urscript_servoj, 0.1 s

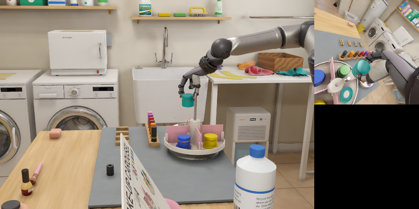R joints 67 131 103 116 -110 -53 71, 275 -563 197, 17 5 -98, 37 -93 2, 38, tips 13 15 104, 20 65 106, 5 65 105, -9 36 47. Torso joints 832. Base. Camera 835 512 486, -37 -89 -26, -93 38 1
servoj([1.1737, 2.2796, 1.8041, 2.0288, -1.9266, -0.9247, 1.2391])
rq_move(136)
set_thumb([0.013, 0.015, 0.104])
set_index([0.020, 0.065, 0.106])
set_middle([0.005, 0.065, 0.105])
set_ring([-0.009, 0.036, 0.047])
set_torso([0.832])
set_base([0.000, 0.000, 0.0000])

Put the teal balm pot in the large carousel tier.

servoj([1.2056, 2.3946, 1.6061, 2.1843, -2.1248, -0.8699, 1.4649])
rq_move(183)
set_thumb([0.014, 0.025, 0.102])
set_index([0.020, 0.059, 0.105])
set_middle([0.005, 0.059, 0.104])
set_base([0.000, 0.000, -0.0001])
